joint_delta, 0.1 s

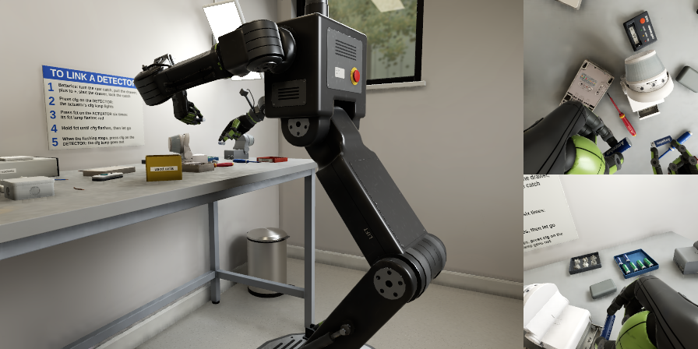R joints 55 56 -65 113 33 -49 107, 557 -160 960, 30 64 -71, 91 -42 0, 19, tips 15 23 125, 15 71 125, 7 44 67, -10 42 60, -22 40 54. L joints 75 19 -57 74 89 -94 132, 536 -15 1037, -15 -89 -42, -7 -42 91, 1, tips 16 -36 124, 16 -59 125, 6 -45 62, -10 -43 56, -22 -42 51. Torso joints 426. Base. Camera -519 903 988, 63 -77 -12, -77 -63 -1

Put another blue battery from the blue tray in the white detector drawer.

R463499500486462526514497t500502500i500498500m500500501r500500500l500500500 L490491494493493509489499t501486495i502516494m500500500r500500500l500500500 B500500500
